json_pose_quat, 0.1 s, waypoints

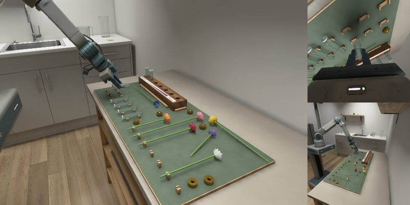R 583 291 904, 54 15 -83, 21 93 30, 19. Base. Camera 440 -679 1273, 28 85 -44, 95 -33 -2
{"arm": {"position": [0.583, 0.291, 0.904], "rotation": [0.268, 0.145, 0.945, 0.118], "gripper": 0.019}, "base": [0.000, 0.000, 0.000]}

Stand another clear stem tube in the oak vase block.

{"arm": {"position": [0.617, 0.294, 0.925], "rotation": [0.216, 0.346, 0.886, 0.220], "gripper": 0.014}}
